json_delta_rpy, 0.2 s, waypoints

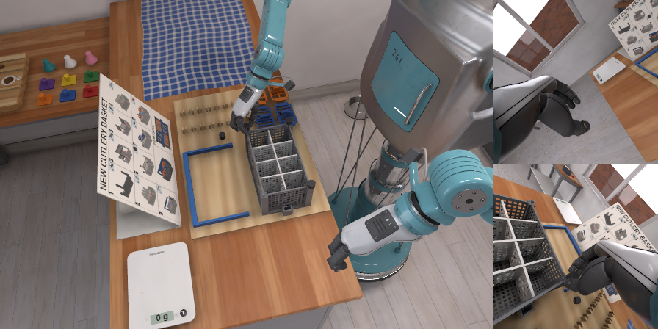R 498 -147 142, 0 0 -100, 93 37 0, 14, tips 15 33 124, 21 61 125, 4 62 126. L 480 390 393, 0 0 -100, -100 1 0, 40, tips 15 -19 124, 21 -74 125, 4 -74 125. Base. Camera 706 564 1027, -15 -54 -83, -94 34 -5

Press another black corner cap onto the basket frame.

{"right": {"position": {"x": -0.9, "y": 0.6, "z": -4.0}, "rotation": {"roll": 0.0, "pitch": 0.3, "yaw": -0.2}, "grip": 0.01, "thumb": {"thumb_x": 1.0, "thumb_y": 11.8, "thumb_z": -4.0}, "index": {"index_x": -0.5, "index_y": -6.6, "index_z": -2.0}, "middle": {"middle_x": -0.2, "middle_y": -4.1, "middle_z": -1.3}}, "left": {"position": {"x": 0.0, "y": 0.1, "z": -0.1}, "thumb": {"thumb_x": -0.2, "thumb_y": 0.3, "thumb_z": -0.3}, "index": {"index_x": 0.0, "index_y": -0.2, "index_z": 0.0}, "middle": {"middle_x": 0.0, "middle_y": -0.2, "middle_z": -0.4}}}
